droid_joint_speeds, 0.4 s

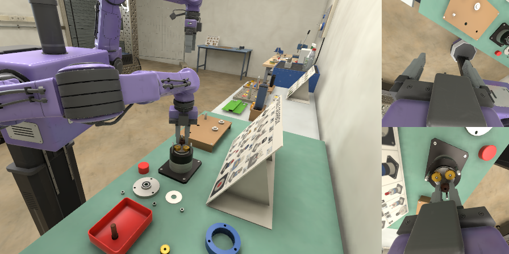R joints 105 10 77 92 76 95 -53, 448 48 115, 0 0 -100, -98 -21 0, 20. L joints 170 -11 -44 94 48 -105 -11, 393 437 384, 0 0 -100, 0 -100 0, 94. Torso joints 740. Base. Camera 562 -557 488, -12 88 -46, 98 17 7

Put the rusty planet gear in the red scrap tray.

[0.09, 0.01, 0.04, -0.02, 0.05, 0.09, -0.07, 1.00, 0.00, 0.00, 0.00, 0.00, 0.00, 0.00, 0.00, 0.00, 0.000, 0.000, 0.000, 0.000]
